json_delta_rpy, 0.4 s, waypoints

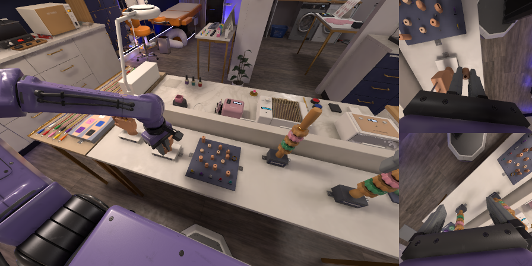R 320 -300 395, 0 0 -100, 50 87 0, 94. L 361 262 157, -1 -1 -100, -95 32 0, 18. Base. Camera 123 26 618, 61 22 -76, 34 -94 0

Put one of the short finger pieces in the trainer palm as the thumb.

{"right": {"position": {"x": 0.0, "y": -0.1, "z": 0.1}, "rotation": {"roll": -0.1, "pitch": 0.0, "yaw": 0.0}}, "left": {"position": {"x": 12.9, "y": 103.8, "z": 9.8}, "rotation": {"roll": 0.8, "pitch": -0.3, "yaw": 15.7}, "grip": 0.11}}
